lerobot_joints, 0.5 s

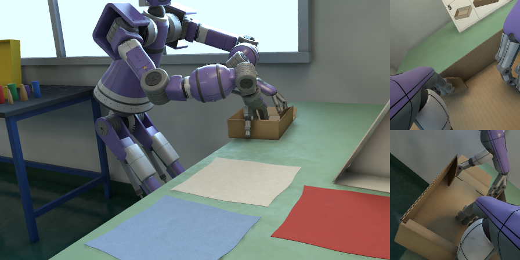R joints 77 28 -42 70 78 -86 -70, 552 -139 821, 2 -8 -100, -6 100 -8, 96, tips 15 -12 123, 21 106 124, 4 107 125, -13 107 121. L joints 95 26 -89 104 29 -85 89, 536 31 839, 3 1 -100, -99 -14 -3, 96, tips 15 15 120, 21 -102 126, 4 -107 124, -12 -111 119. Torso joints 411. Base. Camera 1123 -1445 1228, -51 82 -27, 86 51 -8
{"right_j1.pos": 76.6, "right_j2.pos": 27.9, "right_j3.pos": -41.6, "right_j4.pos": 70.0, "right_j5.pos": 77.9, "right_j6.pos": -85.9, "right_j7.pos": -69.6, "right_grip.pos": 100, "right_thumb_x.pos": 15.2, "right_thumb_y.pos": -12.0, "right_thumb_z.pos": 122.8, "right_index_x.pos": 21.3, "right_index_y.pos": 105.8, "right_index_z.pos": 123.8, "right_middle_x.pos": 3.8, "right_middle_y.pos": 106.7, "right_middle_z.pos": 124.7, "right_ring_x.pos": -12.8, "right_ring_y.pos": 107.0, "right_ring_z.pos": 121.5, "left_j1.pos": 95.1, "left_j2.pos": 26.2, "left_j3.pos": -89.2, "left_j4.pos": 103.7, "left_j5.pos": 29.1, "left_j6.pos": -84.5, "left_j7.pos": 89.5, "left_grip.pos": 100, "left_thumb_x.pos": 15.5, "left_thumb_y.pos": 15.4, "left_thumb_z.pos": 120.3, "left_index_x.pos": 20.9, "left_index_y.pos": -101.5, "left_index_z.pos": 125.5, "left_middle_x.pos": 3.9, "left_middle_y.pos": -106.8, "left_middle_z.pos": 123.9, "left_ring_x.pos": -12.4, "left_ring_y.pos": -111.0, "left_ring_z.pos": 119.3, "t1.pos": 411.3, "forward.pos": 0.0, "left.pos": 0.0, "turn_left.pos": 0.0}

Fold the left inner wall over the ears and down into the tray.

{"right_j1.pos": 76.9, "right_j2.pos": 27.2, "right_j3.pos": -42.8, "right_j4.pos": 69.1, "right_j5.pos": 76.3, "right_j6.pos": -85.8, "right_j7.pos": -69.0, "right_grip.pos": 100, "right_thumb_x.pos": 15.1, "right_thumb_y.pos": -11.5, "right_thumb_z.pos": 123.0, "right_index_x.pos": 21.4, "right_index_y.pos": 106.2, "right_index_z.pos": 123.8, "right_middle_x.pos": 1.9, "right_middle_y.pos": 114.3, "right_middle_z.pos": 125.2, "right_ring_x.pos": -12.8, "right_ring_y.pos": 107.2, "right_ring_z.pos": 121.4, "left_j1.pos": 95.1, "left_j2.pos": 24.7, "left_j3.pos": -88.9, "left_j4.pos": 102.3, "left_j5.pos": 29.2, "left_j6.pos": -84.7, "left_j7.pos": 89.3, "left_grip.pos": 100, "left_thumb_x.pos": 15.2, "left_thumb_y.pos": 8.7, "left_thumb_z.pos": 122.8, "left_index_x.pos": 20.7, "left_index_y.pos": -104.7, "left_index_z.pos": 123.3, "left_middle_x.pos": 3.7, "left_middle_y.pos": -107.4, "left_middle_z.pos": 123.4, "left_ring_x.pos": -12.3, "left_ring_y.pos": -111.3, "left_ring_z.pos": 119.9, "t1.pos": 410.9, "forward.pos": 0.0, "left.pos": 0.1, "turn_left.pos": 0.0}
